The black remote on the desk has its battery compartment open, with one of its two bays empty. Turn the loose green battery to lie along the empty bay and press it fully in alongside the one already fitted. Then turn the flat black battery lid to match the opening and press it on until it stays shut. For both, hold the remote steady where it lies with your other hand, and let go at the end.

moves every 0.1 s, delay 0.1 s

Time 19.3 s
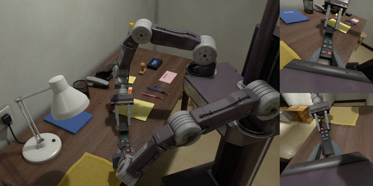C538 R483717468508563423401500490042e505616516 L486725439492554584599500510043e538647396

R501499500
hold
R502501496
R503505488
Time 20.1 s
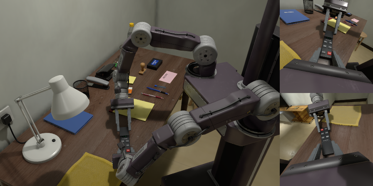C538 R484720462508563423401501490042e504619513 L486725439492554584599500510043e538647396

R501504499
R500502500
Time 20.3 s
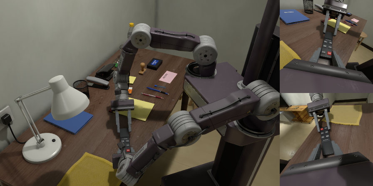C538 R484722462508563423401501490042e504620512 L486725439492554584599500510043e538647396

hold
R501500500
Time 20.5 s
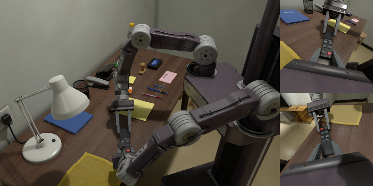C538 R484722462508563423401500490042e504620512 L486725439492554584599500510043e538647396

hold
R501500500500500500510
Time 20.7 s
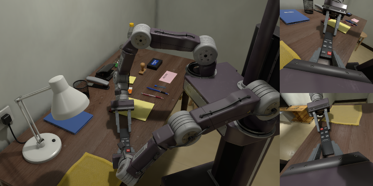C538 R484722462508563423401500490042e504621513 L486725439492554584599500510043e538647396

hold
hold
